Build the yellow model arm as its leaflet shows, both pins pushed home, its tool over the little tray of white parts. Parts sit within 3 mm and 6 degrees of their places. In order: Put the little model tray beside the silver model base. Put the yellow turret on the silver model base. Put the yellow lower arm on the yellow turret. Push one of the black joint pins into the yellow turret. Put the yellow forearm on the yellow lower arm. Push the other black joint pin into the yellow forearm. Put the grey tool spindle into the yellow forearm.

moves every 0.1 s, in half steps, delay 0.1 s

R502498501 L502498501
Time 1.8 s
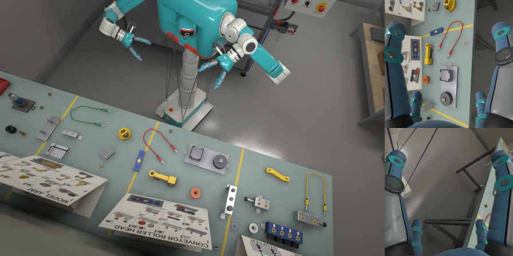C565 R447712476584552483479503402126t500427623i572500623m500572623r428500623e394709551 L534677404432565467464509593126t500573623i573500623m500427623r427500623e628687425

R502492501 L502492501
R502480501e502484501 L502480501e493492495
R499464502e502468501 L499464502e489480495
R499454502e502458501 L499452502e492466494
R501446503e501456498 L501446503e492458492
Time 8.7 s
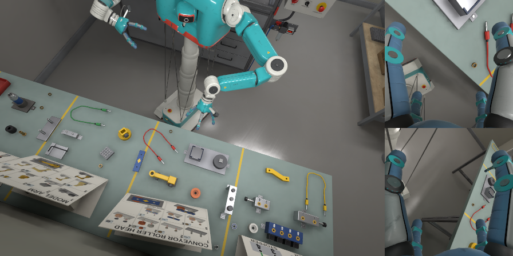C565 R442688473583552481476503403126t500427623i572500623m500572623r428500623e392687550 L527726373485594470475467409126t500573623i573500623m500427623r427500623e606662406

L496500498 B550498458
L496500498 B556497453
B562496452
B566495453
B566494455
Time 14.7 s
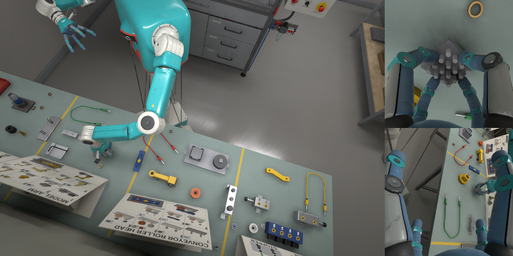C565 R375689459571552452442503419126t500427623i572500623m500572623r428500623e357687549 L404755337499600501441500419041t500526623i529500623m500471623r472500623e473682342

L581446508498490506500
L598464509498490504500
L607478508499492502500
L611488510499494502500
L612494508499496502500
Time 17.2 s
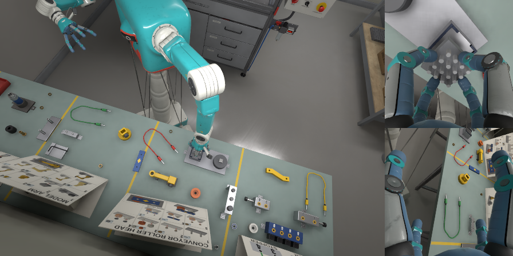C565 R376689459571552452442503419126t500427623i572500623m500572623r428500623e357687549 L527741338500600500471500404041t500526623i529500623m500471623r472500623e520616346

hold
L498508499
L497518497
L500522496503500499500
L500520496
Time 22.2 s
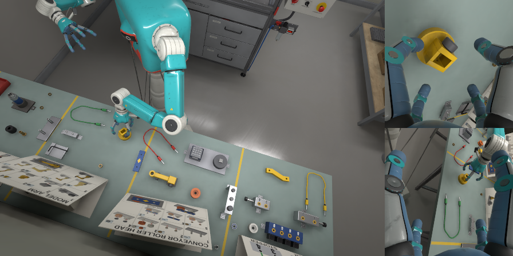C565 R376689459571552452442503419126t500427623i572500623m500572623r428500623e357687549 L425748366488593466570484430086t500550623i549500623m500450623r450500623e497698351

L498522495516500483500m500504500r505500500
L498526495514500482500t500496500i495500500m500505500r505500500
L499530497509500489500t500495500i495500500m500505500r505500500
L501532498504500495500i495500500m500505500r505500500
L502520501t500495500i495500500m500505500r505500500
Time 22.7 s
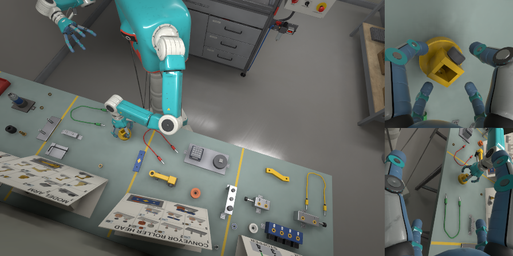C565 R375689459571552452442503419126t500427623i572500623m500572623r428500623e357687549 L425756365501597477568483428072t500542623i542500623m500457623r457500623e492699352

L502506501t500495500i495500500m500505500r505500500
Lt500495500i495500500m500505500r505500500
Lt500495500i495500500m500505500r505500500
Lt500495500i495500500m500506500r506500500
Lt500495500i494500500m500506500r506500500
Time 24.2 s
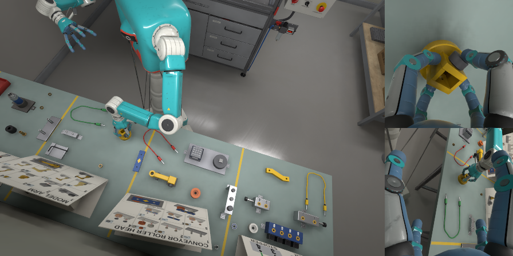C565 R376689459571552452442503419126t500427623i572500623m500572623r428500623e357687549 L425758365501597478568483428045t500530623i523500624m500472622r475500623e492699353

L503494499500502500500m500530485
L503478499500506500500t500478490
L503458493500510500500
L512444471501524498500t500479491
L525440446499540497500
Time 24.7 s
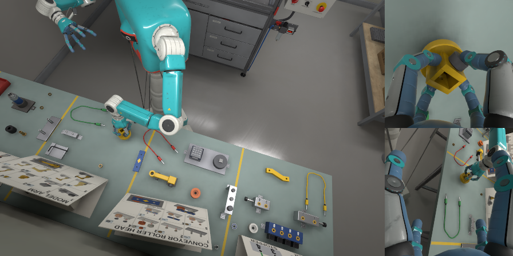C565 R375689459571552452442503419126t500427623i572500623m500572623r428500623e357687549 L425752363500598478563483424042t500528622i522500623m500473622r476500623e493697351

L536444431499546497500
L548450423499546497500
L557454422496544498500
L564456425496540498500
L573460431496540498500
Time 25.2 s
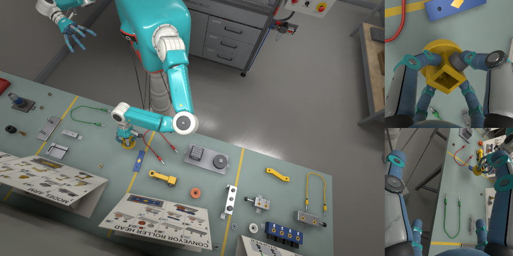C565 R375689459571552452442503419126t500427623i572500623m500572623r428500623e357687549 L437739343492597477526480406043t500528622i522500623m500473622r476500623e508674340

L579462438494540498500
L584462444494538498500
L589464453493538497500
L594466464493536497500
L594468473492534499500
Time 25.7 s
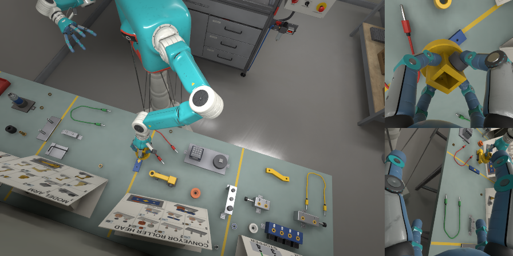C565 R376689459571552452442503419126t500427623i572500623m500572623r428500623e357687549 L460730328486596476490475404042t500528622i522500623m500473622r476500623e523637341

L597468480492530499500
L601468488493528497500
L599468492492524499500
L594472494492520499500e534464538
L578478496492514499500e536478533
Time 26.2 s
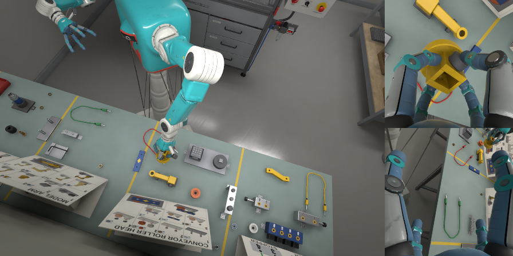C565 R375689459571552452442503419126t500427623i572500623m500572623r428500623e357687549 L486722324481594473466468412042t500528622i522500623m500473622r477500623e517605352

L557482494494510500500
L531488494
hold
hold
hold
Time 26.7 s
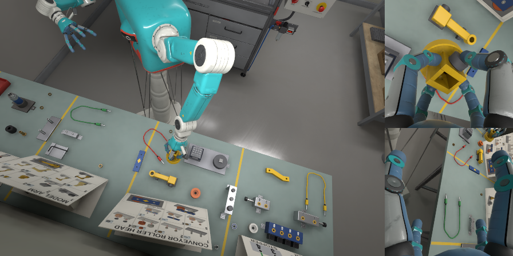C565 R376689459571552452442503419126t500427623i572500623m500572623r428500623e357687549 L496719322479593471461465415042t500528622i522500623m500473622r477500623e524601358

hold
hold
B495500493
Li470501481m499529486r531501481 B486500479
L503496503 B477501463
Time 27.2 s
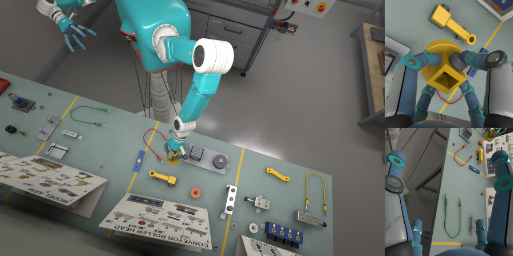C565 R376689460570551451441504419126t500427623i572500623m500572623r428500623e358687550 L495720322479594471459465416042t500528622i522500623m500473622r477500623e524601357

R510494507 B468500449
R505496504 L504496502500502500500i470501480m499529485r531501480 B461499438
Li470501480m499529485r531501480 B457499427
R499498502 L496498500i470501480m499529485r531501481 B455499417
Li469501480m499529485r531501481 B455499414
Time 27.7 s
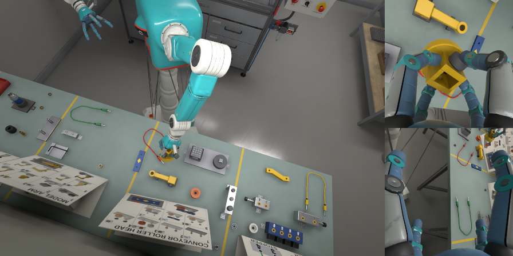C565 R394689482561552439428503431126t500427623i572500623m500572623r428500623e388687571 L487719325474594476445465424042t500528622i522500623m500473623r477500623e521601355

Li469501480m499529485r531501481 B459498416
Li469501480m499529485r531501481 B466496422
Li469501480m499529486r531501481 B473496429
L496496500i469501480m499529486r531501481 B482497445
L501498498i469501480m499529486r531501481 B490497467
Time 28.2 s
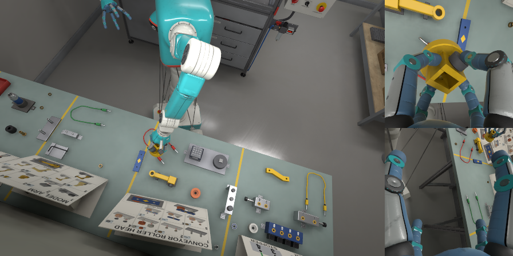C565 R413689503548552429416503446126t500427623i572500623m500572623r428500623e426687591 L474719331470593481431465436042t500528622i522500623m500473623r477500623e514601353

R498498495 L502498496i469501480m499529485r531501481 B486496494
L503498499500498500500i469501480m499529485r531501481 B473496517
Li469501480m499529485r531501481 B459496527
R521492502 L518494503i469501480m499529486r531501481 B450498534
L513494501i469502480m499529486r531502481 B445500543
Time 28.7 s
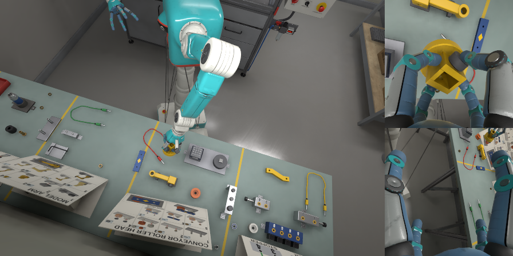C565 R425689499552552432420503441126t500427623i572500623m500572623r428500623e435687591 L498719333472594479436465431042t500528622i522500623m500473623r477500623e530601356

R496500498 Li469502480m499529486r531502481 B445501550
Li469502480m499529486r531502481 B449500553
R500498500 Li469502480m499529486r531502481 B458500546
Li469502480m499529486r531502481 B471502534
Li469502480m499529486r531502481 B485503521
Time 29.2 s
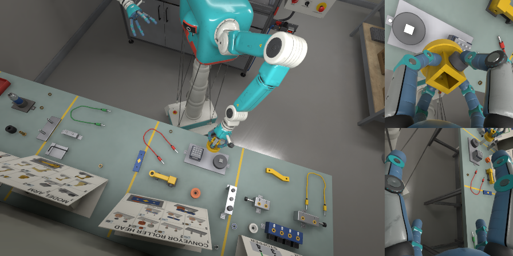C565 R452688492562552441430503429126t500427623i572500623m500572623r428500623e446687584 L550719339475593474448465422042t500528622i522500623m500473623r477500623e578601368

R489502495 L489500495i469502480m499529486r531502481 B502502514
Li469502480m498529486r531502481 B519502523
Li469502480m498529486r531502481 B535502540
Li469502480m498529486r531502481 B546502553
Li469502480m498529486r531502481 B552503561
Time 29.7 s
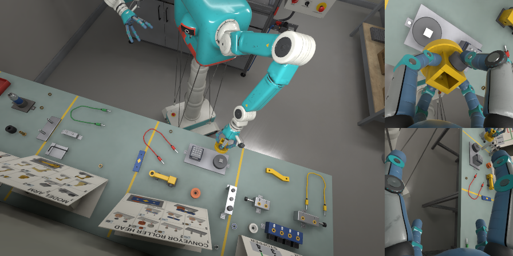C565 R444689479568552448437503422126t500427623i572500623m500572623r428500623e434687573 L556719336478593472456465418042t500528622i522500623m500473623r477500623e586601370

L502498501i469502480m498529486r531502481 B554504563
Li469502480m498529486r531502481 B549505554
Lt500480492i469502480m498529486r531502481 B539506536
L503498499i469502480m498529486r531502481 B524507512
L503496503i469502479m498529485r531502480
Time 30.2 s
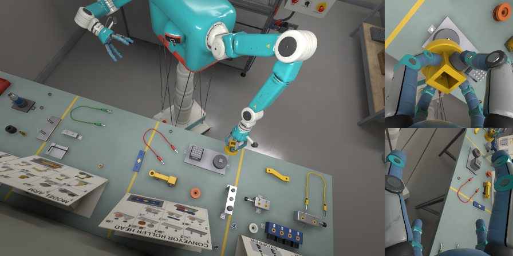C565 R426689448578551465457504410126t500427623i572500623m500572623r428500623e395687536 L569720335485594468476465409042t500528622i522500623m500473623r477500623e590601374

R507494509 Li469502479m498529485r531502480
Li469502480m498529486r531502481
Li469502480m498529486r531502481
Li469502479m498529485r531502480
Li469502479m498529485r531502480
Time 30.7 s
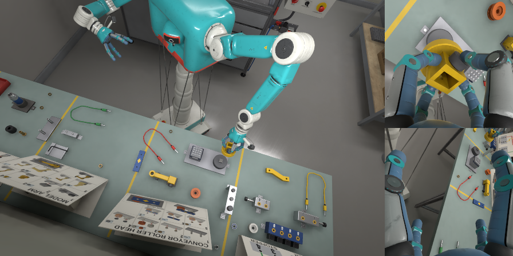C565 R425689450577552462454503411126t500427623i572500623m500572623r428500623e394687536 L564719332484594468473465410042t500528622i522500623m500473623r477500623e586601371

Li469502479m498529485r531502480
Li469502480m498529486r531502481
Li469502480m498529486r531502481
Li469502479m498529485r531502480
L497506497i469502479m498529485r531503480 B500500500
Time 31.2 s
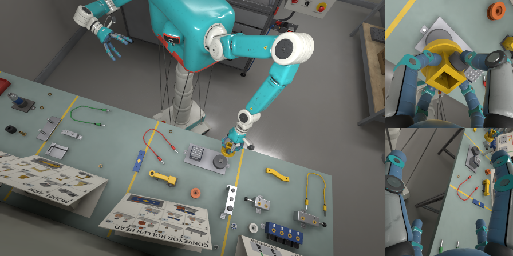C565 R425689450577552462454503411126t500427623i572500623m500572623r428500623e394687536 L564719332484594468473465410042t500528622i522500623m500473623r477500623e586601371

L495524491499498497500i469502479m498529485r531503480
L491548481497496492500i469503479m498529485r531503480
L487568475496494490500i469503479m498529485r531503480
L486572477498494490500i469503479m498529485r531503480
L488554482503494493500i469503479m498529485r531503480
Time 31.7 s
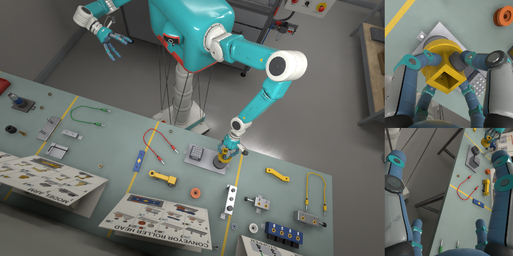C565 R425689450577552462454503411126t500427623i572500623m500572623r428500623e394687536 L561732328490594466474465410042t500528622i522500623m500473623r477500623e584611362

L493530491509494495500i469503479m498529486r531503481
L500506496513498499500i469503479m498529486r531503481
L501494498516502503500i469503479m498529486r531503481
L502490496518502503500i469503479m498529486r532503481
L503494497517502505500i469503479m498529486r532503481
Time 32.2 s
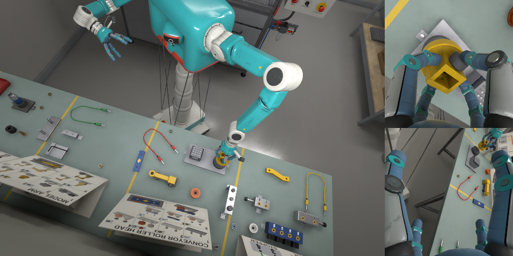C565 R425689450577552462454503411126t500427623i572500623m500572623r428500623e394687536 L560737326493597477475476406042t500528622i522500623m500473623r477500623e585619358

L501498498515502506500i469503479m498529486r532503481
L503498497513502505500i469503479m498529485r532503480
L503498499513504505500i469503479m498529485r532503480
L500504500513504505500i469503479m498529486r532503480
L499510502511502505500i469503479m498529486r532503480
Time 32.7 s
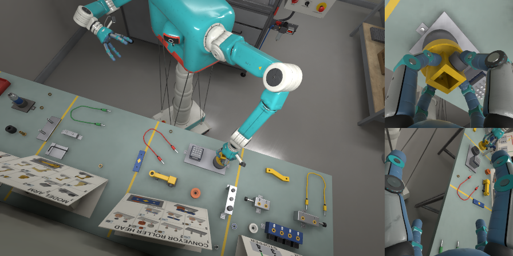C565 R425689450577552462454503411126t500427623i572500623m500572623r428500623e394687536 L560738325487599490474487404042t500528622i522500623m500473623r477500623e585620358

L499510502i469503479m498529486r532503480
Li469503479m498529486r532503480
Li469503479m498528486r532503480
Li469503479m498528486r532503480
Li469503479m498528486r532503480
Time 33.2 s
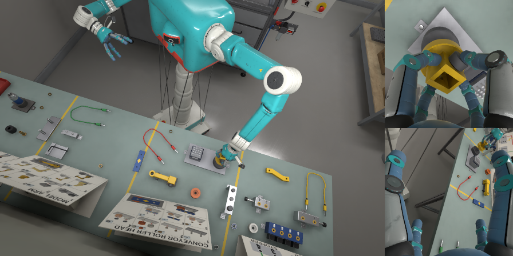C565 R425689450577552462454503411126t500427623i572500623m500572623r428500623e394687536 L560740325486599494474490404042t500528622i522500623m500473623r477500623e586623358

L503504499502502501500i469503479m498528486r532503480
L501514498504502502500i469503479m498528486r532503480
L501520498504502500500i469503479m498528486r532503480
L501520498504502500500i469503479m498528486r532503480
L503518499i469503479m498528486r532503480
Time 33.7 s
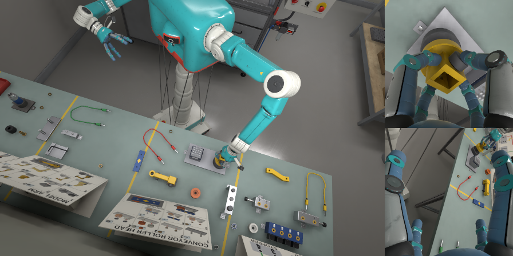C565 R425689450577552462454503411126t500427623i572500623m500572623r428500623e394687536 L560743325486599497472493404042t500528622i522500623m500473623r477500623e588627357

L502516501i469503479m498528486r532503480
L501514503i469503479m498528486r532503480
L502514501i469503479m498528486r532503480
L502510501i469503479m498528486r532503480
Li469503479m498528486r532503480
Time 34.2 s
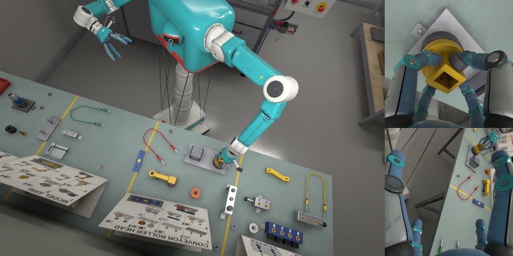C565 R425689450577552462454503411126t500427623i572500623m500572623r428500623e394687536 L560748324485599497472493404042t500528622i522500623m500473623r477500623e590633357

Li469503479m498528486r532503480
Li469503479m498528486r532503480
L499500502t500481493i471502482m498526488r529502483
L502498501t500491498i486502494m499512496r515502494
L502496501t500501500i500500501m500499500r500500501
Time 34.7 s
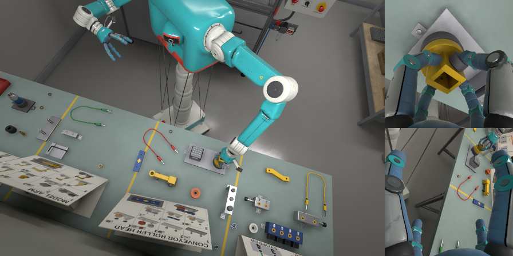C565 R425689450577552462454503411126t500427623i572500623m500572623r428500623e394687536 L560748324485599497472493404042t500528622i522500623m500473623r477500623e590633357

L502496501t500502500i501500500m500498500r498500500
Lt500503500i502500500m500497500r497500500
L502496501t500503500i503500499m500496500r497500499
L500494500t500509500i515500499m500489500r487500499
L500486500t500512501i518500500m500486500r484500500
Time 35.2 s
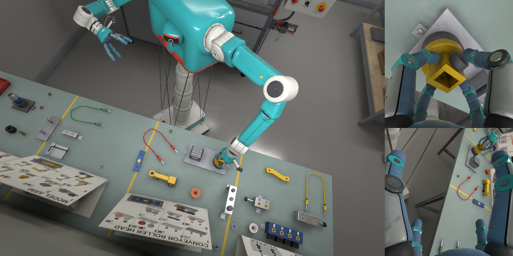C565 R425689450577552462454503411126t500427623i572500623m500572623r428500623e394687536 L560748324485599497472493404050t500533623i526500623m500469623r472500623e590633357

L500476500t500509500m500489500
L500466500t500504500
L502462501t500501500
L508460501498498495500
L515458500493492486500
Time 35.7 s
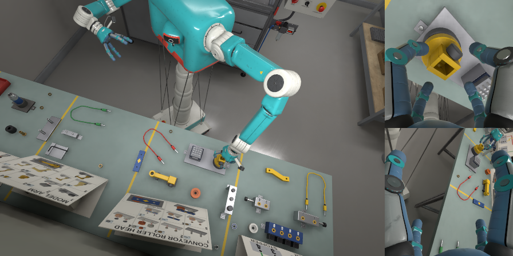C565 R425689450577552462454503411126t500427623i572500623m500572623r428500623e394687536 L561741324486599497472493404073t500543623i542500623m500457623r458500623e588626357

L538464497487486479500
L569472492483484478500
L587476489483484480500
L594476488482486481500e475470502
L587472489482488486500
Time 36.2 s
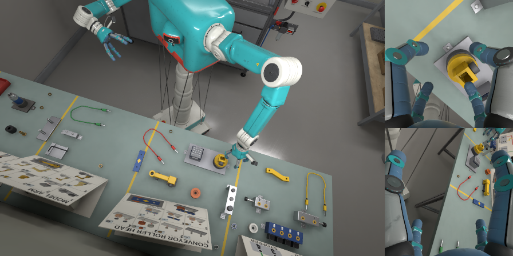C565 R425689450577552462454503411126t500427623i572500623m500572623r428500623e394687536 L577733322506598483483484403073t500543623i543500623m500457623r457500623e581614359

L578468490484488491500e488478508
L569468492484490496500e515484517
L555474493486492498500e531488524
L536482496491494501500e531496520
L516492498e516500509
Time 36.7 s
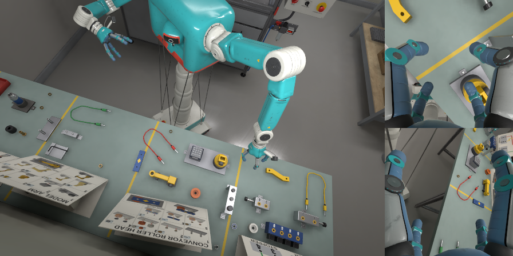C565 R425689450577552462454503411126t500427623i572500623m500572623r428500623e394687536 L596726320513595471491472405073t500543623i543500623m500457623r457500623e581608362

Le504500502
hold
hold
L502498501498500499500 B497500502
B487500509
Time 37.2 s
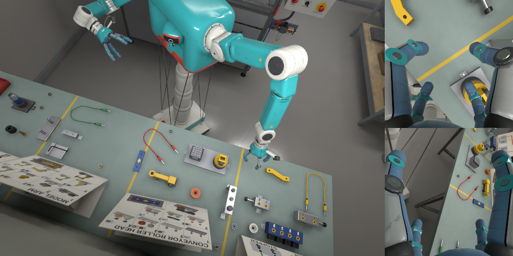C565 R425689450577552462454503411126t500427623i572500623m500572623r428500623e394687536 L597725319514594470491471405073t500543623i543500623m500457623r457500623e583608363

B474499521
B462499533
R510494507 L512496507 B451499541
B444499548
B442500552
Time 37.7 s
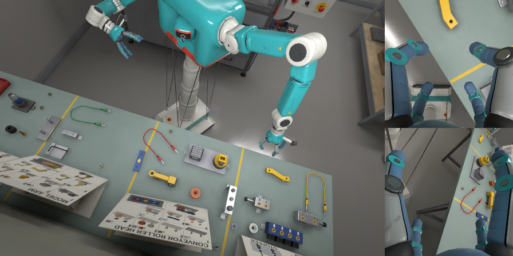C565 R442689456580552469461503408126t500427623i572500623m500572623r428500623e403687539 L624725340516594471499471404073t500543623i543500623m500457623r457500623e604608380

B445500553
R499498497 B452500553
L500498500 B462500546
R497500497 B475501536
L495498496 B491500526
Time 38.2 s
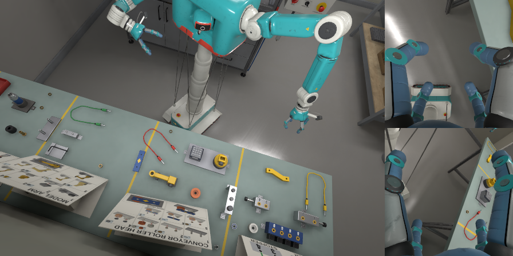C565 R466688464583552478473503404126t500427623i572500623m500572623r428500623e417687542 L660725370519594472510470405073t500543623i543500623m500457623r457500623e637608409

B507500525
R493500495 B522500532
B535499542
B545499549
B548500556
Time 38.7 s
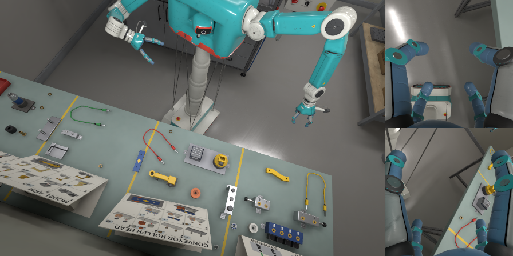C565 R467688446585552489485503401126t500427623i572500623m500572623r428500623e411687522 L671725378523594475522470407073t500543623i543500623m500457623r457500623e645608416

L500498500 B545500557
B536501543
L501498503 B522503519
L501498503 B512504495
B515504477
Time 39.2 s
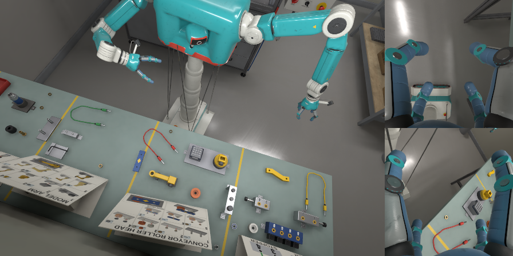C565 R466689419586551504502504400126t500427623i572500623m500572623r428500623e398687481 L679725386527594480537471412073t500543623i543500623m500457623r457500623e647608421

L501498503 B527503462
R496500494 L495498491 B539502439
R489504489 L489498485 B546501425
L494496493 B547501421
R504496506 B541499426
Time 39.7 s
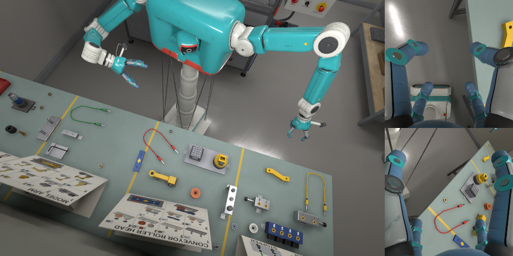C565 R448689411585551492489504401126t500427623i572500623m500572623r428500623e389687480 L655725350524594476525470408073t500543623i543500623m500457623r457500623e631608394

B530497451
L501496507 B517495478
R503496503 L503496508
L511498509
hold
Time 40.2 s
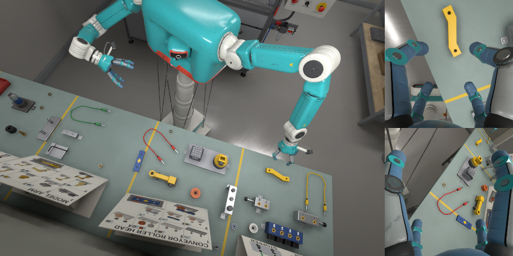C565 R436689411584551482477503403126t500427623i572500623m500572623r428500623e386687487 L634725325521594474514471405073t500543623i543500623m500457623r457500623e612608365

hold
R497500497
hold
hold
hold
